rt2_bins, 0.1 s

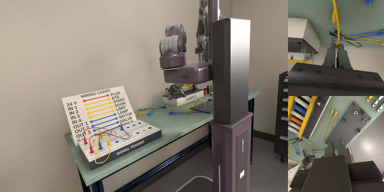R 299 -400 1179, 1 0 -100, -70 -71 -1, 13. L 377 -70 924, 67 -2 -74, 10 99 6, 11. Base. Camera -532 777 1240, 82 -54 -22, -57 -82 -12

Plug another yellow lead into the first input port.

0 128 128 128 128 128 128 220 132 143 136 134 131 121 254 128 128 128
